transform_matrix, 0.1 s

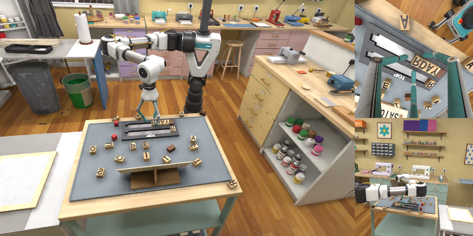R 544 -241 46, 1 2 -100, -27 96 2, 55, tips 0 -25 199, 32 18 199, -34 19 199. Base. Camera 1327 -64 721, -78 -4 -63, -10 99 6
matrix: -0.964 -0.267 0.006 0.544 -0.267 0.963 0.024 -0.241 -0.012 0.022 -1.000 0.046; gripper: 0.055; thumb: 0.000 -0.025 0.199; index: 0.032 0.018 0.199; middle: -0.034 0.019 0.199
base: 0.000 0.000 0.000

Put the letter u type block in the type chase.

matrix: -0.968 -0.251 0.005 0.556 -0.250 0.968 0.025 -0.252 -0.012 0.023 -1.000 0.061; gripper: 0.070; thumb: 0.000 -0.036 0.199; index: 0.038 0.021 0.199; middle: -0.038 0.022 0.199
